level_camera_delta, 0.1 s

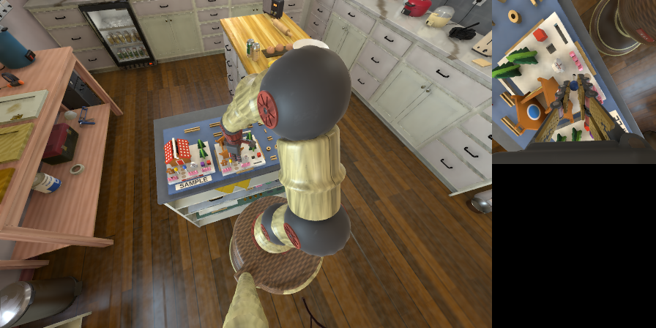R -41 724 459, 4 99 11, -22 11 -97, 15. Base. Camera 836, 0 87 50, 100 0 0

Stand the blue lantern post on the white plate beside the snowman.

R500504499500500500485 B500500500
